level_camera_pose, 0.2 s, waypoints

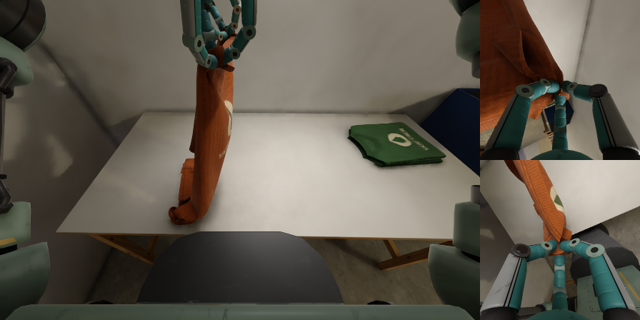R -36 80 281, -9 96 26, 50 27 -83, 5, tips 0 -12 145, 8 3 142, -10 5 143. L -36 89 508, 29 87 39, -48 -22 85, 2, tips 0 10 144, 8 -4 143, -7 -4 143. Base. Head 0 48. Camera 1389, 0 75 67, 100 0 0
R491520320491596526550527417005t500500500i500500500m500500500 L491522377529587539452478585002t500500500i500500500m500500500 B500500500 E500500

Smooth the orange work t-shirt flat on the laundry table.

R485520320491596526550527417007t500519489i480490485m522488484 L485522377529587539452478585010t500483490i478512484m522512484 B500486500
